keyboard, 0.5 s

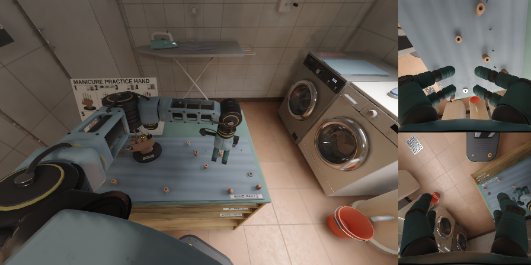R 346 176 53, 0 100 0, -88 0 48, 112, tips 19 -66 131, 19 66 131, -19 66 131, -19 -66 131. L 88 511 327, -1 100 -1, 28 1 96, 27, tips 19 22 109, 19 -22 109, -19 -22 109, -19 22 109. Base. Head 29 49. Camera 631, 0 75 66, 100 0 0

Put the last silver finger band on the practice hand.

R> d1 s1 L> d97 f50 s22 e8 x1
